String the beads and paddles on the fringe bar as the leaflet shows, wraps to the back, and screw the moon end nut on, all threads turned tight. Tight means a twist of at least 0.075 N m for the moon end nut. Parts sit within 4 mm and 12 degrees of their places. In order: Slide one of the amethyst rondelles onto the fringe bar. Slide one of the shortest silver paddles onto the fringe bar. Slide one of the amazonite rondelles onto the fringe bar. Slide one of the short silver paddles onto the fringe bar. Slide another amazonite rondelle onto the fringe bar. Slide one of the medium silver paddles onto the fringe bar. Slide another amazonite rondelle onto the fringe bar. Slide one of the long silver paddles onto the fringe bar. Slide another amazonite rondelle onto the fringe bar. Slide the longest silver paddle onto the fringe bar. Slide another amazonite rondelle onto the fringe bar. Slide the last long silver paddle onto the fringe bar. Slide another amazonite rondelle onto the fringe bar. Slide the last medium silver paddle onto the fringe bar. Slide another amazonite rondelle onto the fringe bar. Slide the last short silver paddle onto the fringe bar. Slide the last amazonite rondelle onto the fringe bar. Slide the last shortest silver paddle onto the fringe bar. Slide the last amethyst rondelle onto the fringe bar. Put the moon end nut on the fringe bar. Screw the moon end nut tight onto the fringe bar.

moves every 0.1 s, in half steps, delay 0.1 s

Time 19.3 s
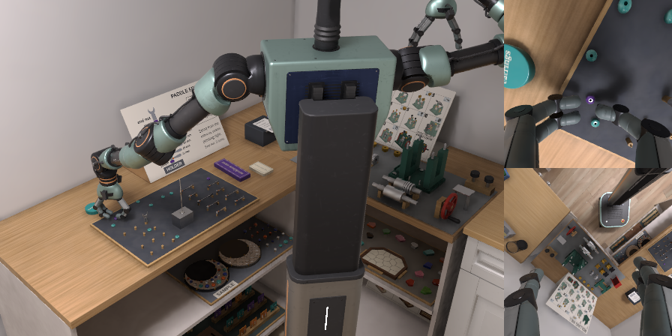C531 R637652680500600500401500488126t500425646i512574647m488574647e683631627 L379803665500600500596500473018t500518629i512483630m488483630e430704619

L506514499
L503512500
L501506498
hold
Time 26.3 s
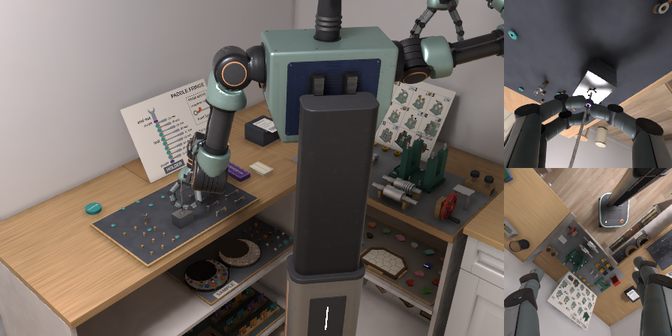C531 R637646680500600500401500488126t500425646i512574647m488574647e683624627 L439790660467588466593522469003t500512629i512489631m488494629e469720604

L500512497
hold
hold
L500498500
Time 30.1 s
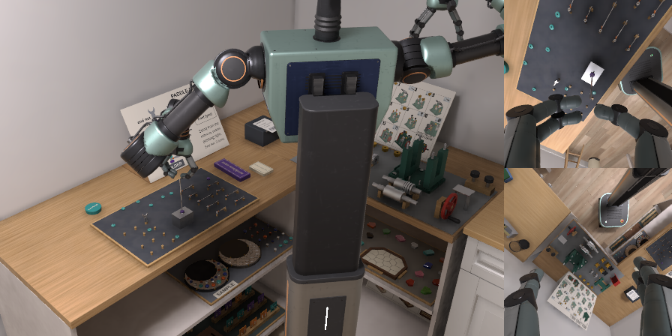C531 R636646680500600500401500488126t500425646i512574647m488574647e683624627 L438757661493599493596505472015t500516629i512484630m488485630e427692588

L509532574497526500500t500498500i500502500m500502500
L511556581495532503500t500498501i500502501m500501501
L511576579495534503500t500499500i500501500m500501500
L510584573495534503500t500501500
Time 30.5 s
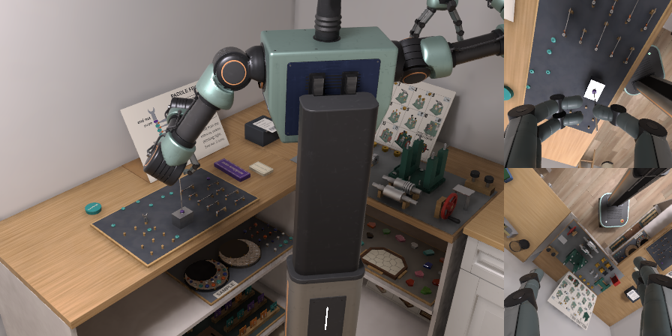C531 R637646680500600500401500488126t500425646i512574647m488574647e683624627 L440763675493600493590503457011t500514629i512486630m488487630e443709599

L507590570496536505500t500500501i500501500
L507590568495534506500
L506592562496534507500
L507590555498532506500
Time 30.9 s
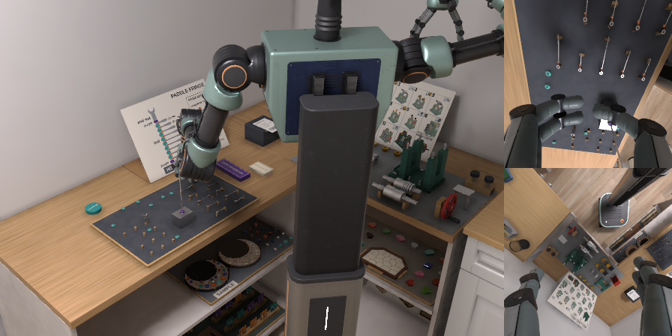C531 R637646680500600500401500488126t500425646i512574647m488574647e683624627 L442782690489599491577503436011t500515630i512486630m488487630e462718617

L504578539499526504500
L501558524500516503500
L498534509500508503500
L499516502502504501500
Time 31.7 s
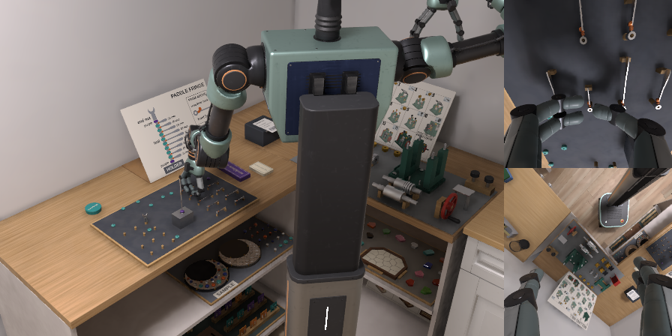C531 R637646680500600500401500488126t500425646i512574647m488574647e683624627 L443800699484598492563503422010t500514630i512487630m488487630e469717631

L498508499
L498516499
L500518497
L500514497
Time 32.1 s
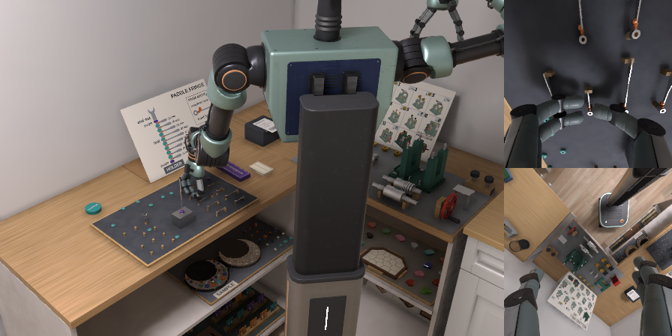C531 R637646680500600500401500488126t500425646i512574647m488574647e683624627 L443802700484598492563503422010t500514630i512487630m488487630e469716632

L501508498
hold
L498500499
Lt500496499i500504500m500504500
Lt500495499i500505500
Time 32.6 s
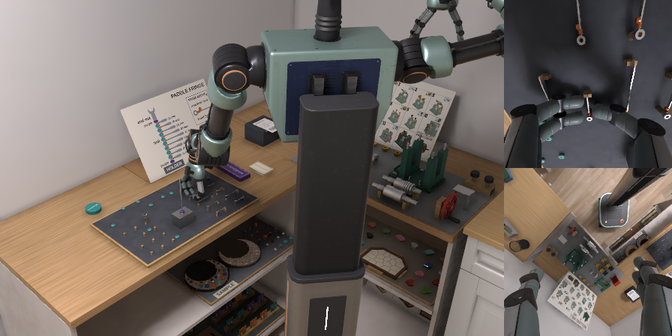C531 R637646680500600500401500488126t500425646i512574647m488574647e683624627 L444804700484598492563504422010t500514630i512487630m488487630e470716633

Li500505500m500505500
Lt500496500i500500499m500505500
Lt500497500i500499499m500505500
Lt500501500i500501499m500499500
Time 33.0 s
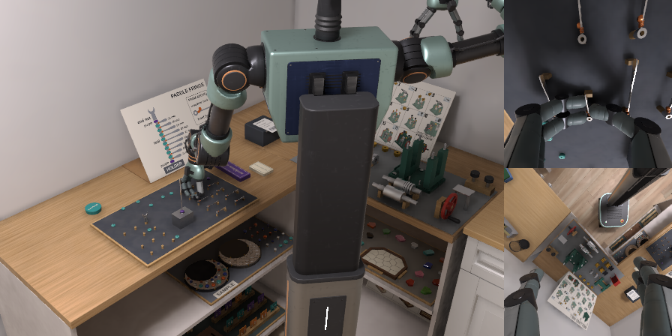C531 R637646680500600500401500488126t500425646i512574647m488574647e683624627 L443804700484598492563504422001t500509629i512490631m488492630e469716633

Lt500500499i500504499m500500499
hold
Lm500501499
Lt500499499
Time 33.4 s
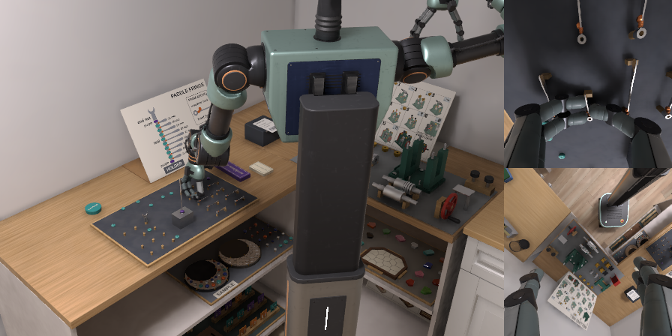C531 R637646680500600500401500488126t500425646i512574647m488574647e683624627 L443804700484598492563504422001t500510629i512490630m488492630e469716633

hold
Li500502500
hold
L500496497
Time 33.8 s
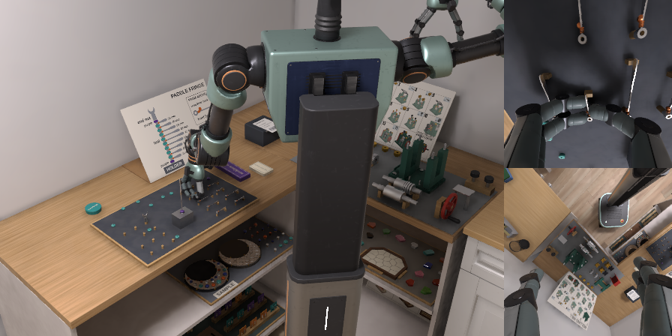C531 R637646680500600500401500488126t500425646i512574647m488574647e683624627 L443804700484598492563504422001t500509629i512491630m488492630e469716633

L500484497
L499466494i500502499m500501500
L498440483502502501500m500502500
L497420466
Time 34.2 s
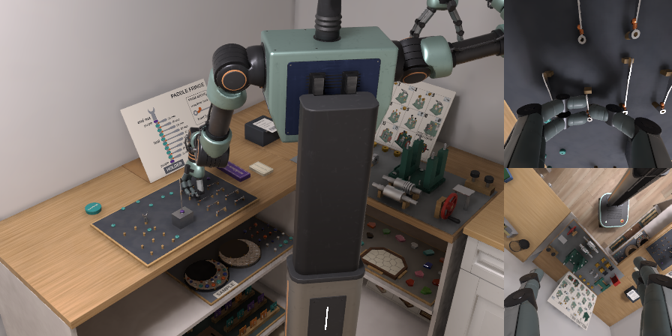C531 R637646680500600500401500488126t500425646i512574647m488574647e683624627 L443801699484598492563504422000t500509629i512492631m488492630e469717631

L495410452t500498499m500502499
L496410445500502500500i500502499
L495412439m500502499
L494412438499502502500
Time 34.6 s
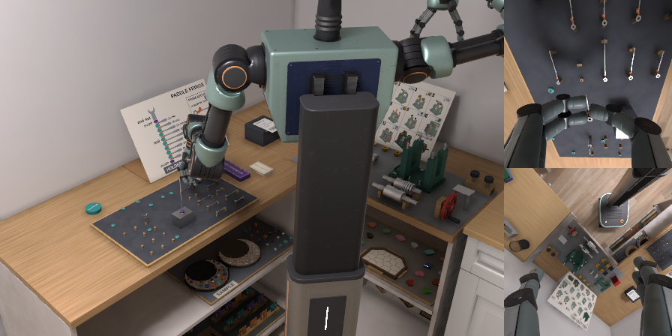C531 R637646680500600500401500488126t500425646i512574647m488574647e683624627 L443783691484598494561505421000t500509629i512492631m488493630e465719616

L494414435500502503500
L494418431502502501500m500502499
L494430428500502500500t500497499
L494444425500502500500
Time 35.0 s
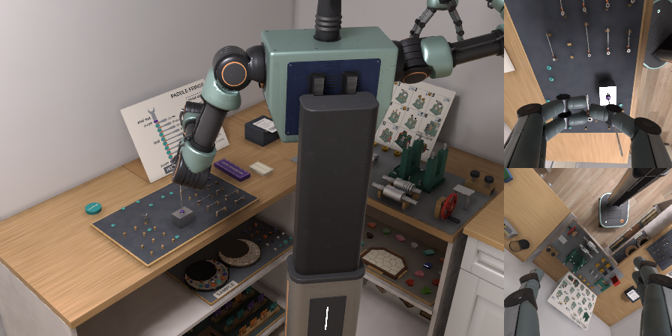C531 R637646680500600500401500488126t500425646i512574647m488574647e683624627 L442766678482598495560507420000t500509629i512492631m488493630e455715601

L494468438500502500500
L495490455
L498500477t500498499
L499502492t500499499
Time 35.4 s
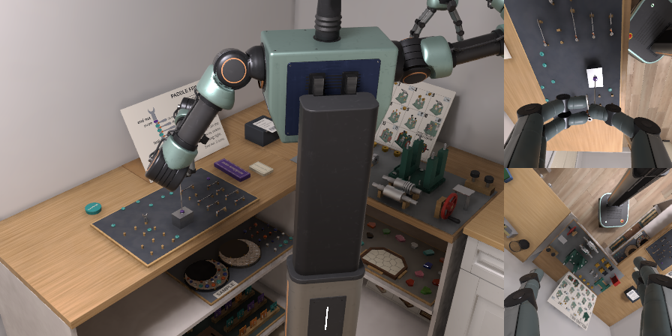C531 R636646680500600500401500488126t500425646i512574647m488574647e683624627 L441758665481598496559508419000t500509629i512492631m488493630e442706589

L500502497
hold
Li500501500
hold
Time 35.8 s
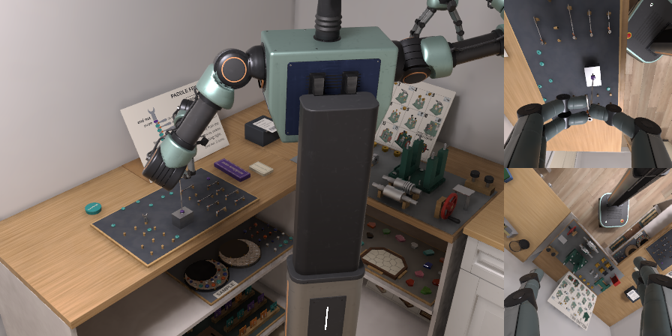C531 R637646680500600500401500488126t500425646i512574647m488574647e683624627 L441759664482598495559507419000t500509629i512492631m488493630e441705588

hold
L498508499
L500516500
L500524500499500502500
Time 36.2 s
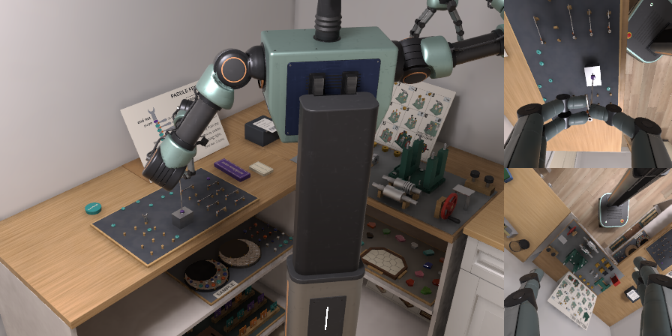C531 R637646680500600500401500488126t500425646i512574647m488574647e683624627 L441760664482598495559507420000t500509629i512492631m488493630e441705588

L500530497497502503500
L500550497495504509500
L500572497490506515500
L503580497489506514500
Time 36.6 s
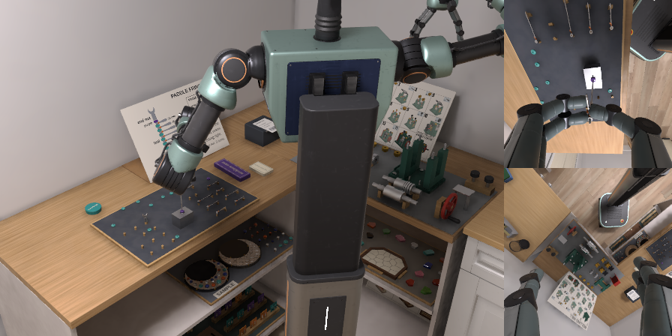C531 R637646680500600500401500488126t500425646i512574647m488574647e683624627 L441767665479598494558507419000t500509629i512492631m488493630e449710589

L504580498491506511500t500498499i500502499
L501578498
L500572497500502503500t500497499i500503499
L497556497
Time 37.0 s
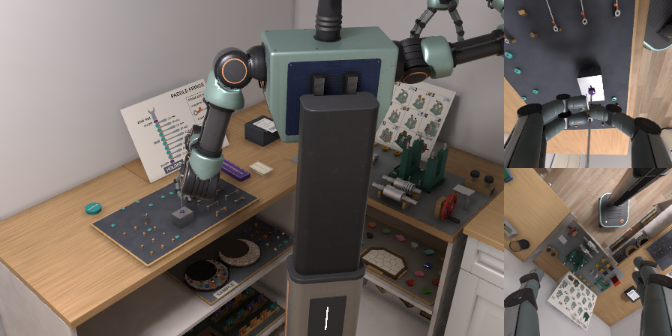C531 R637646680500600500401500488126t500425646i512574647m488574647e683624627 L441784664471595488554506416000t500509629i512492631m488493630e464718593

L500540497
L500522497t500498499i500502499
Li500501499
L498500499t500499500
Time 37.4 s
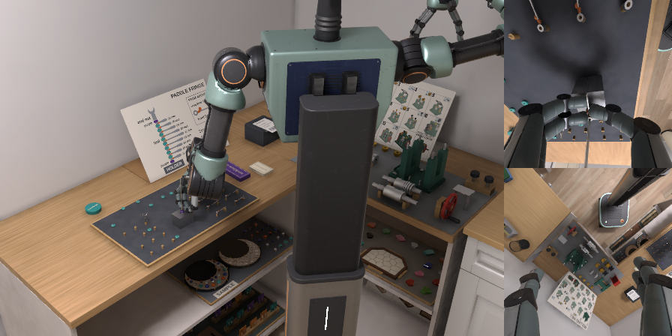C531 R637646680500600500401500488126t500425646i512574647m488574647e683624627 L441793664471595488554506416000t500509629i512492631m488493630e468719594

hold
Li500502499
hold
hold
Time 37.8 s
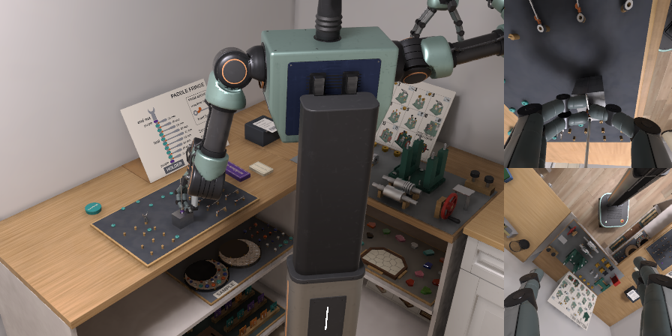C531 R637646680500600500401500488126t500425646i512574647m488574647e683624627 L441793664471595489554507416000t500509629i512492631m488493630e467719594

Li500501500m500501500
Lt500501500i500499500m500499500
Lt500502500i500498500m500498500
Lt500504500i500496500m500496500
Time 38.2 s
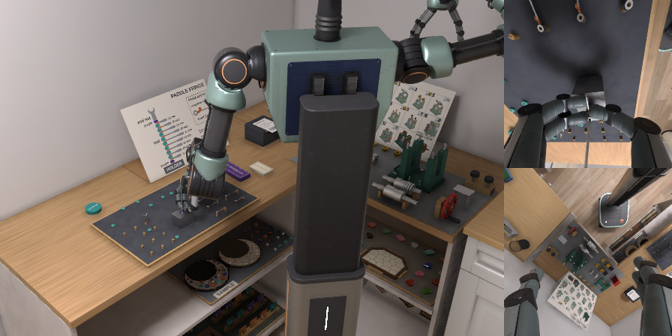C531 R637646680500600500401500488126t500425646i512574647m488574647e683624627 L441793664471595489554507416000t500509629i512492631m488493631e467719594

Lt500505501i500495500m500495500
Lt500506501i500495500m500495500
Lt500506501m500496500
L500500497t500505501
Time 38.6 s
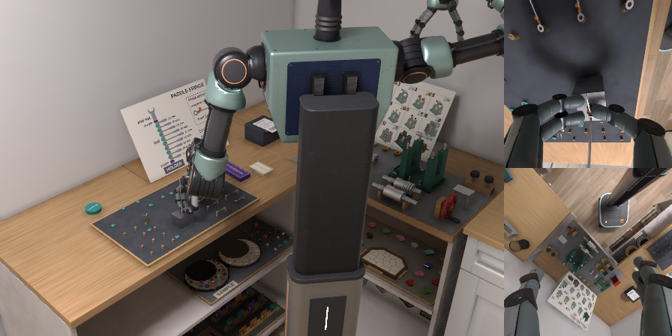C531 R637646680500600500401500488126t500425646i512574647m488574647e683624627 L441793664471595489554507416009t500514629i512487631m488488630e467719594

Lt500501500
Lt500499500
Lt500498500i500500499
hold
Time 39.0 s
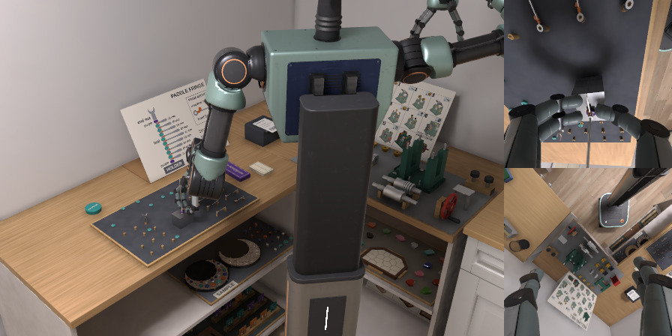C531 R637646680500600500401500488126t500425646i512574647m488574647e683624627 L441793664471595489554507416015t500517629i512485631m488486631e467719594

hold
L498476499
L498450499
L500420497501500498500
L498400496502500494500
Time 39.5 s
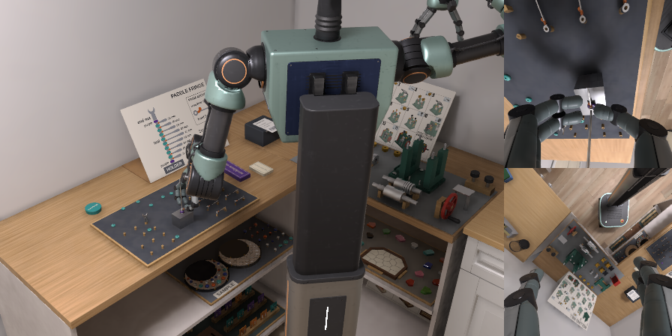C531 R637646680500600500401500488126t500425646i512574647m488574647e683624627 L441790664471595489554507416013t500516630i512485630m488486631e466718593

L497392497507498485500
L496398499510500475500t500502500i500498500m500498500
L497410497510500472500m500497500
L497424497507500475500t500502500
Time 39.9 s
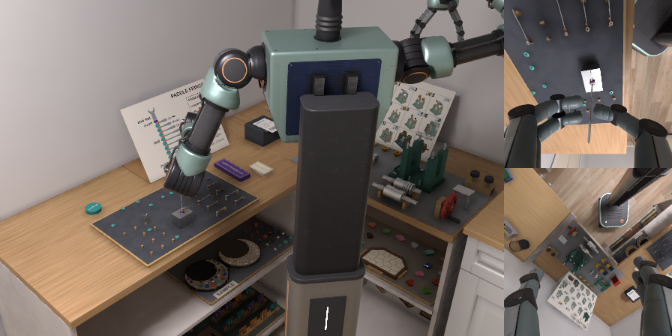C531 R637646680500600500401500488126t500425646i512574647m488574647e683624627 L441768664480598494555506416014t500516630i512485630m488485631e449711589

L492450501505490481500
L483472505503480487500
L477490507504470493500
L470498509504464495500
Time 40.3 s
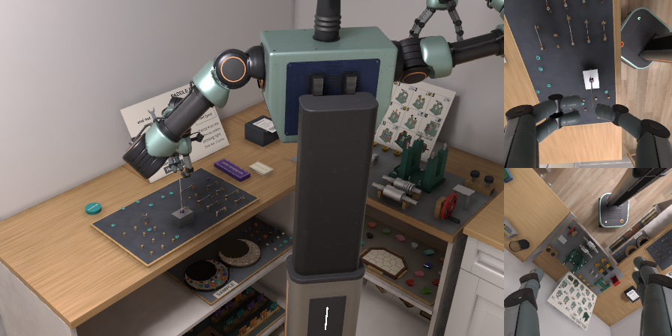C531 R636646680500600500401500488126t500425646i512574647m488574647e683624627 L440757665493600497558502419018t500518630i512483630m488483631e428694589

L467504509503462497500
L462506508503462497500
L457514496503464497500
L449524484503466497500
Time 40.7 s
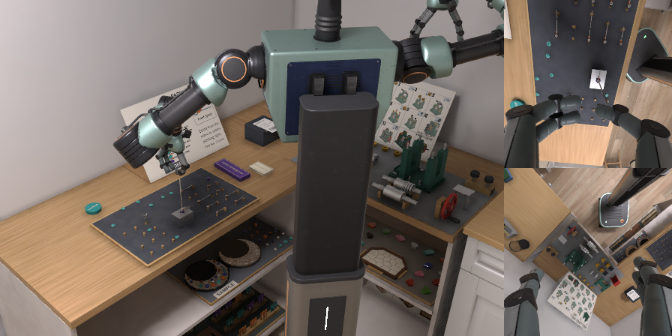C531 R637646680500600500401500488126t500425646i512574647m488574647e683624627 L434757667496600497577501436018t500518630i512483630m488483631e423688591

L441538465503470497500
L435550447504480498500
L435564437503488500500
L441572439500492500500
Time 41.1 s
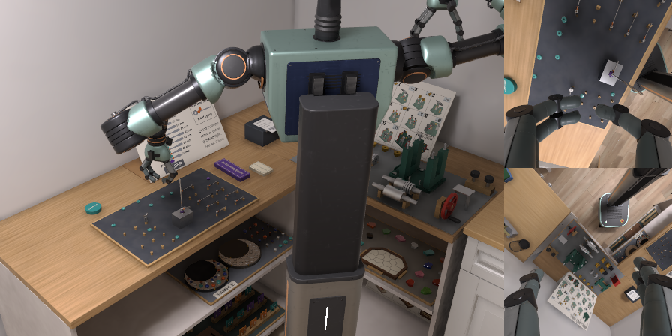C531 R636646680500600500401500488126t500425646i512574647m488574647e683624627 L423764663499600498590500456018t500518630i512483630m488483631e416676589

L454584449501492498500
L466594459502492501500
L485602475502490501500
L499604489502490501500
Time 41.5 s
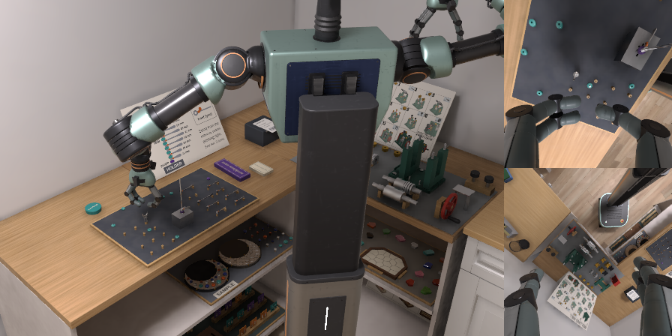C531 R636646680500600500401500488126t500425646i512574647m488574647e683624627 L410783650500600499593500463018t500518630i512483630m488483631e421683584

L507584498502492501500
L509560502
L506532502500498500500
L504514501500498500500
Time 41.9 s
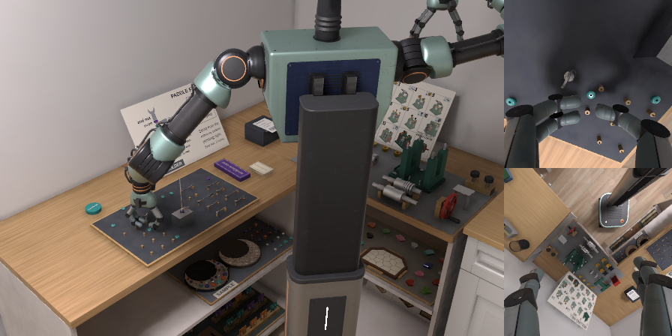C531 R637646680500600500401500488126t500425646i512574647m488574647e683624627 L410801649500600500595500468018t500518630i512483630m488483631e434699587

L500502500
L501500498
hold
hold
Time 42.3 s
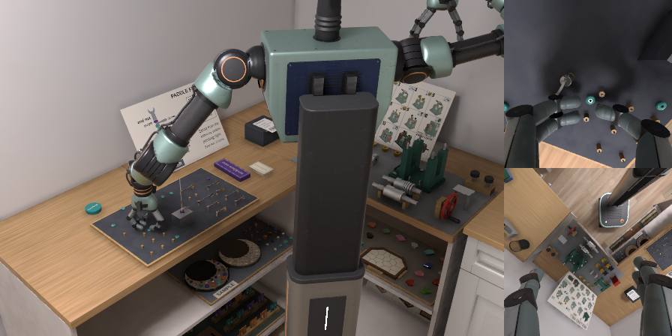C531 R636646680500600500401500488126t500425646i512574647m488574647e683624627 L411803650500600500595500469018t500518630i512483630m488483631e435701588

hold
hold
L500506497
L500512497
L501514498
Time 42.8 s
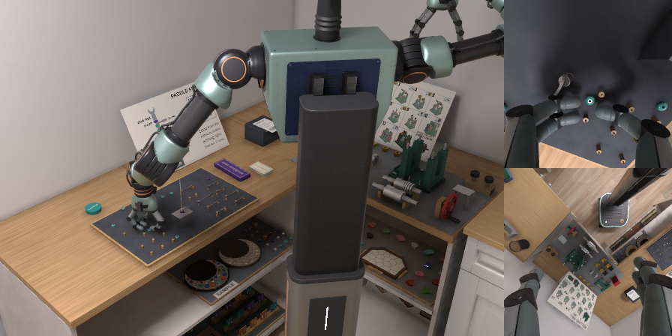C531 R637646680500600500401500488126t500425646i512574647m488574647e683624627 L411804649500600500595500469018t500518630i512483630m488483631e436701588

L501512498
L501508498
L500502500
Lt500495500i500504500m500504500
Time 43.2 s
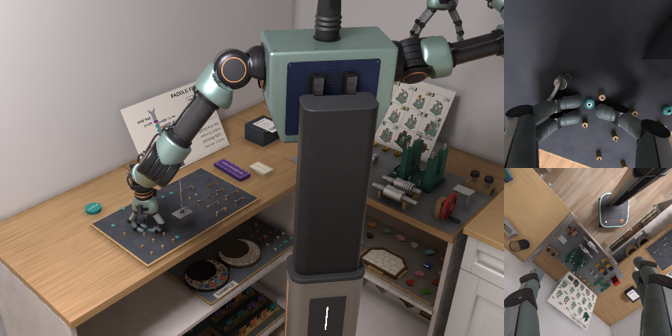C531 R637646680500600500401500488126t500425646i512574647m488574647e683624627 L411806649500600500595500469018t500518629i512483630m488483630e437703589

Lt500494500m500505500
Li500505500
Lt500496500i500505500m500505500
Li500505500m500505500
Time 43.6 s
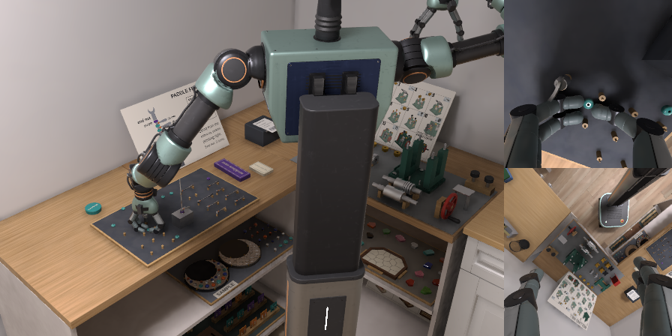C531 R637646680500600500401500488126t500425646i512574647m488574647e683624627 L411806649500600500595500469009t500513629i512487630m488487630e437703589

Lt500502500i500499500m500505500
Lm500505500
Lm500505500
Lt500499500i500501500m500500499
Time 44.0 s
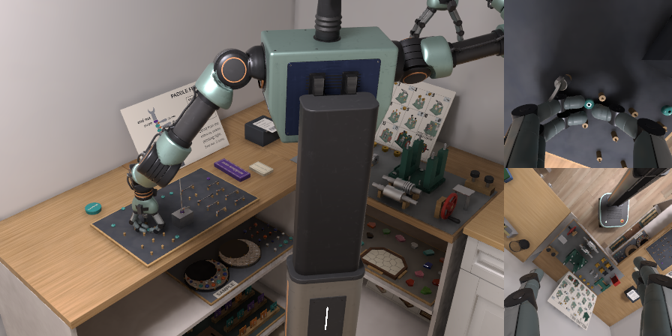C531 R637646680500600500401500488126t500425646i512574647m488574647e683624627 L411806649500600500595500469006t500514629i512488630m488493630e437703589

Lt500497499i500503499m500500499
Lt500496498m500500499
Lt500497499
Li500503499
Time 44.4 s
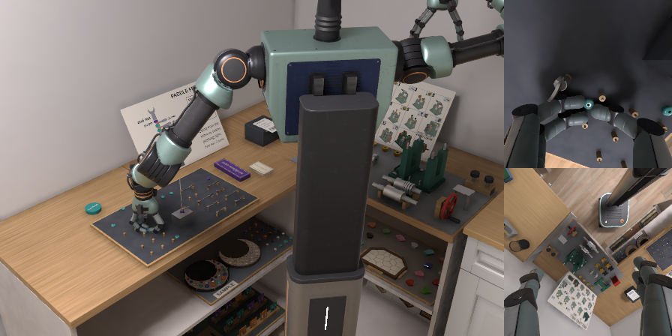C531 R637646680500600500401500488126t500425646i512574647m488574647e683624627 L411806649500600500595500469004t500512629i512488630m488493629e437703589

hold
hold
L498484499
L498466499
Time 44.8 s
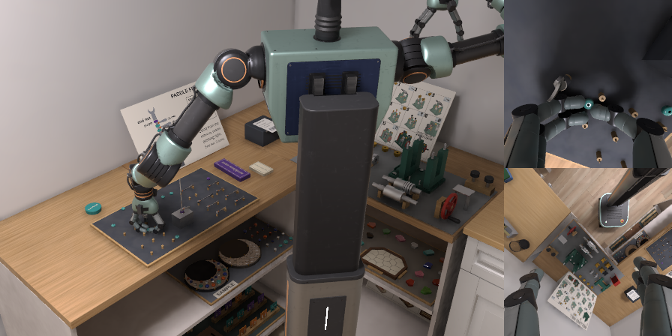C531 R637646680500600500401500488126t500425646i512574647m488574647e683624627 L411806649500600500595500469004t500512629i512488630m488493629e437703589

L497436503
L496412507
L500398513
L506396518
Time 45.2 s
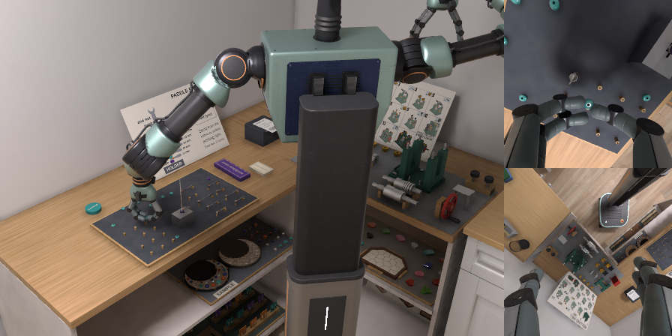C531 R637646680500600500401500488126t500425646i512574647m488574647e683624627 L410791651500600500595500469004t500512629i512489630m488494629e430694585

L516400528
L524402540
L536414550
L547422556
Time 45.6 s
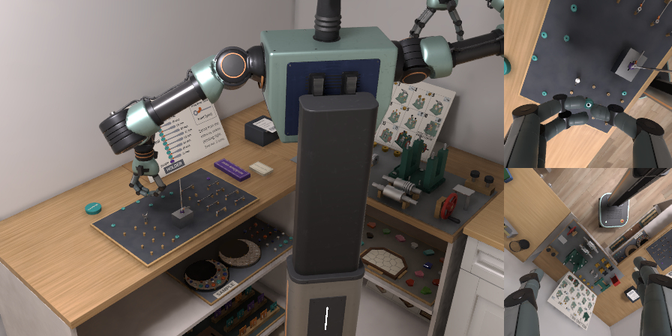C531 R636646680500600500401500488126t500425646i512574647m488574647e683624627 L414771658500600500595500469004t500512629i512489630m488494629e417676587

L559436548
L570446534
L578464502
L573482474
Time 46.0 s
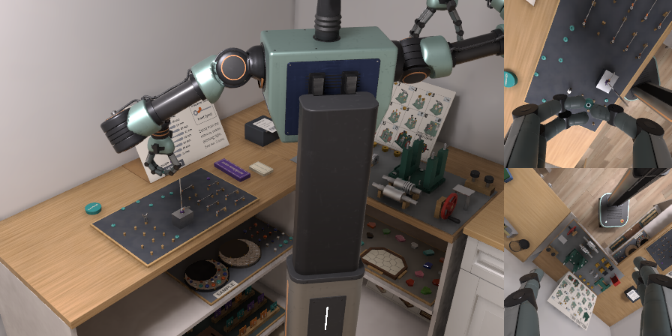C531 R636646680500600500401500488126t500425646i512574647m488574647e683624627 L428758667500600500595500469004t500512629i512489630m488494629e416678591

L555496465
L536504472
L518506484
L506504492
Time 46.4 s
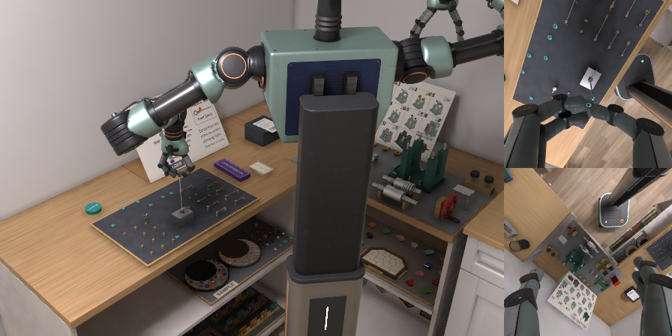C531 R637646680500600500401500488126t500425646i512574647m488574647e683624627 L438758661500600500595500469004t500512629i512489630m488494629e417678588

hold
hold
L501500498
hold
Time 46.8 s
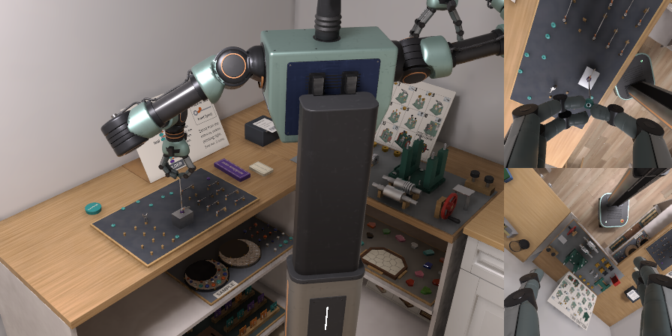C531 R636646680500600500401500488126t500425646i512574647m488574647e683624627 L438758661500600500595500469004t500512629i512489630m488494629e417678587

hold
hold
L500508497
L501516498
L501518498499500502500
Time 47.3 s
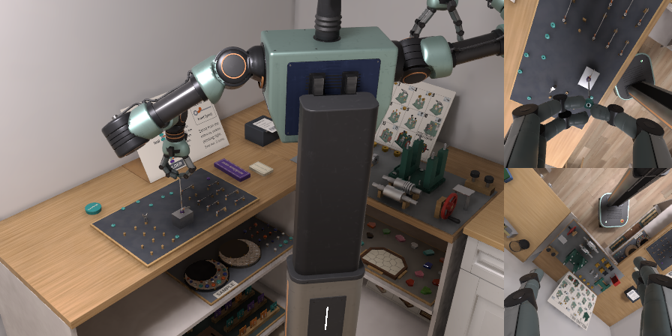C531 R637646680500600500401500488126t500425646i512574647m488574647e683624627 L438759661500600500595500469004t500512629i512489630m488494629e418679586

L501518498496500505500
L500520497491500511500
L501524498486500517500
L503526500482500522500
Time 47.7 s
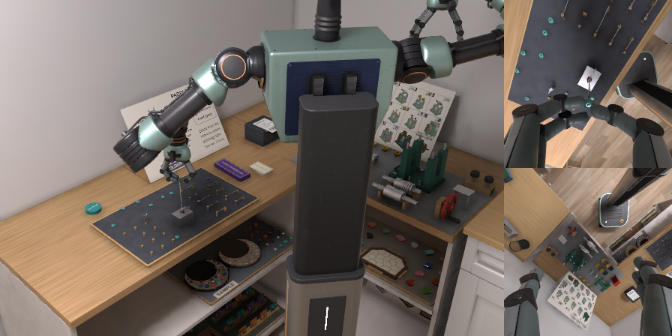C531 R636646680500600500401500488126t500425646i512574647m488574647e683624627 L438763660497600497595502469004t500512629i512489630m488494629e427691585

L503526500479500522500
L503526500478500524500
L502526501478500524500
L501528498478500524500
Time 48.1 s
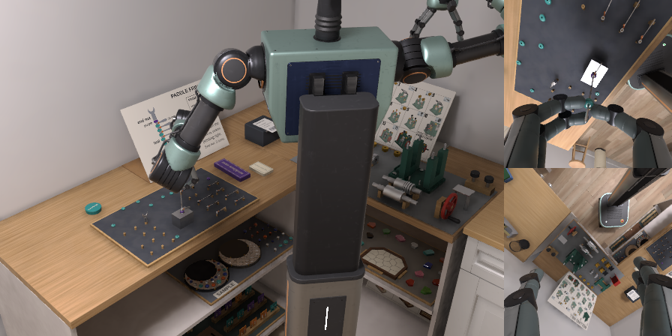C531 R637646680500600500401500488126t500425646i512574647m488574647e682624627 L438768660484598485594511468004t500512629i512489630m488494629e447710591

L501528498479500522500t500498499i500503499m500501500
L501530498485500516500
L501534498490500512500
L500550497i500504499
